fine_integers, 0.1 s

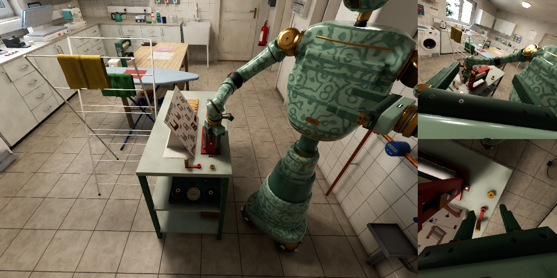R 433 -339 179, -1 1 -100, 24 97 0, 50. L 438 102 593, -21 -98 -7, -98 20 9, 110. Base. Camera 1022 149 834, -58 -51 -64, -68 74 2
43264,-33900,17866,-3770,-31064,-60,5014,43830,10241,59251,11497,-12970,9560,11000,0,0,0

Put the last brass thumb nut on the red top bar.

43781,-33695,12623,-2115,-31262,91,5014,43840,10231,59258,11491,-12967,9561,11000,2,-2,0
